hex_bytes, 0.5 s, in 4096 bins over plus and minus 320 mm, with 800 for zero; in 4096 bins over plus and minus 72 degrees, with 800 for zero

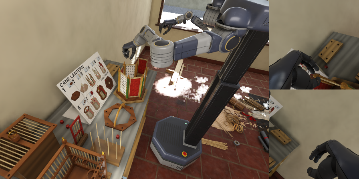R 283 399 1263, -36 93 4, -93 -36 9, 19, tips 15 30 124, 24 64 126, 7 64 125, -10 40 66, -22 39 59. L 2 473 902, -4 100 2, 82 4 -57, 14, tips 15 -32 124, 24 -61 125, 6 -61 125, -10 -40 66, -22 -39 59. Base. Camera 735, 6 65 76, 100 -9 0

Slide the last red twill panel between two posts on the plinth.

800800800800800800CCD8008008008008008008008008008008008008008008009C581E7F27EE829BAFDA4800800800800800800800800800800800800800800800800800800
